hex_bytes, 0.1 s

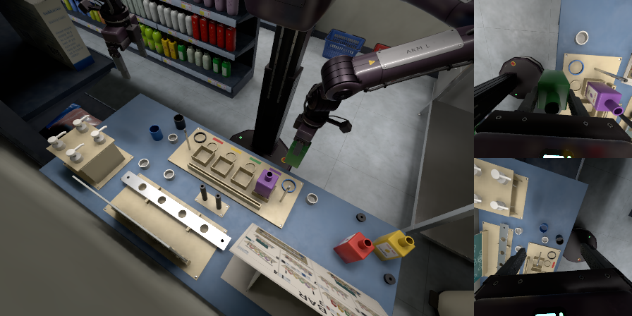R -304 419 613, 0 100 0, 19 0 98, 110. L 240 573 421, 0 100 0, -54 0 -84, 56. Base. Camera 719, 4 84 54, 100 -4 0

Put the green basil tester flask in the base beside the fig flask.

8048018018008008000006E38A17E07FC8057F1955800800800
